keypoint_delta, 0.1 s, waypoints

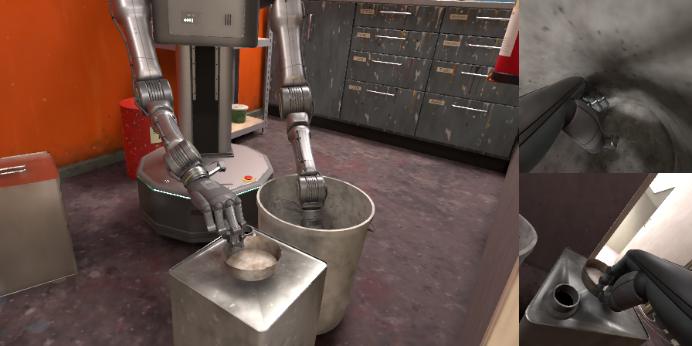R -32 494 693, 29 88 -37, 56 -47 -69, 0, tips 17 46 148, 30 61 149, 5 64 149, -12 51 67, -26 49 61. L 169 706 871, -6 97 23, -26 -24 93, 61, tips 17 -16 148, 25 -94 149, 5 -95 149, -15 -95 144, -32 -97 130. Camera 898, 2 42 91, 100 -5 0

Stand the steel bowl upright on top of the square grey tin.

R500500501497504505502500498t500500499i500503500m501501500r500499500l501500500 L504473512496498505500500497t500500500i500500500m501500500r500501500l500501500
